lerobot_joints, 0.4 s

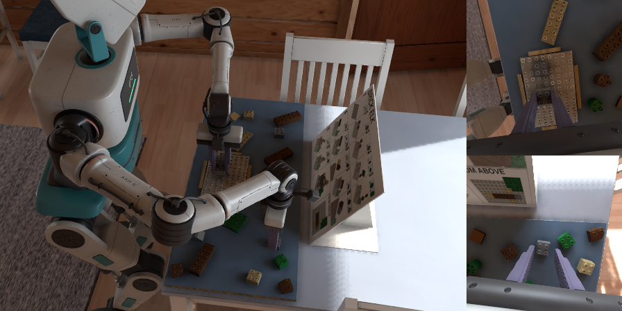R joints 88 39 -101 81 -89 78 -127, 536 -239 55, 0 0 -100, -20 -98 0, 46. L joints 89 15 -103 104 -94 78 -6, 376 12 56, 0 0 -100, 99 -10 0, 30. Torso joints 302. Base. Camera 438 -1028 1224, -1 68 -73, 100 3 1
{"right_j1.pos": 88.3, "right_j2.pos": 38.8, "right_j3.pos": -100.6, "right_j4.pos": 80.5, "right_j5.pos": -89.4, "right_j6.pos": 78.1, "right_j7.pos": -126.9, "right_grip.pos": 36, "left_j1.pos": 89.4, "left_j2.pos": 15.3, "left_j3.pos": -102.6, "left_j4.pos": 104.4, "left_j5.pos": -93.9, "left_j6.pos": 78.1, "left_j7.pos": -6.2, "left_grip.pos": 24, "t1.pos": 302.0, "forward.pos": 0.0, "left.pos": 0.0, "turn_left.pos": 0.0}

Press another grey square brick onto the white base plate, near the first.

{"right_j1.pos": 88.3, "right_j2.pos": 38.8, "right_j3.pos": -100.6, "right_j4.pos": 80.5, "right_j5.pos": -89.4, "right_j6.pos": 78.0, "right_j7.pos": -127.0, "right_grip.pos": 36, "left_j1.pos": 88.8, "left_j2.pos": 15.2, "left_j3.pos": -103.1, "left_j4.pos": 104.3, "left_j5.pos": -94.8, "left_j6.pos": 77.4, "left_j7.pos": -6.2, "left_grip.pos": 16, "t1.pos": 302.0, "forward.pos": 0.0, "left.pos": 0.0, "turn_left.pos": 0.0}
